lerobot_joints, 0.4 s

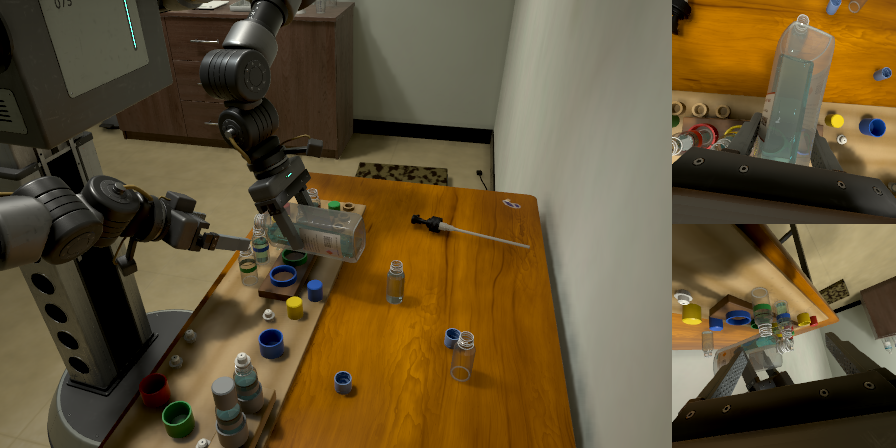R joints 62 60 -99 137 -13 -24 65, 387 -129 123, 33 75 -57, -91 41 0, 110. L joints 99 -14 -119 94 -63 -18 12, 515 -62 101, 43 -4 -90, -10 -100 0, 59. Torso joints 705. Base. Camera 794 -728 590, -26 79 -55, 95 31 -2
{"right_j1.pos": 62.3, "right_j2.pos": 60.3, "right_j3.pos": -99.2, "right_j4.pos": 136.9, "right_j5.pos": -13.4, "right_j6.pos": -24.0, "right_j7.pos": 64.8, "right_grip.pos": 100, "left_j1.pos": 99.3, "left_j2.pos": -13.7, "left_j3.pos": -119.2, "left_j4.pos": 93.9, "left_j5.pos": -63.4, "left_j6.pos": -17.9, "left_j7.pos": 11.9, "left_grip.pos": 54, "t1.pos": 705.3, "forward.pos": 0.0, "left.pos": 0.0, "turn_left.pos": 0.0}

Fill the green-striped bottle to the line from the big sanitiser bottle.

{"right_j1.pos": 62.2, "right_j2.pos": 60.3, "right_j3.pos": -99.2, "right_j4.pos": 136.9, "right_j5.pos": -13.4, "right_j6.pos": -24.0, "right_j7.pos": 64.7, "right_grip.pos": 100, "left_j1.pos": 98.8, "left_j2.pos": -12.9, "left_j3.pos": -118.6, "left_j4.pos": 91.8, "left_j5.pos": -62.7, "left_j6.pos": -14.5, "left_j7.pos": 9.2, "left_grip.pos": 48, "t1.pos": 705.3, "forward.pos": 0.0, "left.pos": 0.0, "turn_left.pos": 0.0}
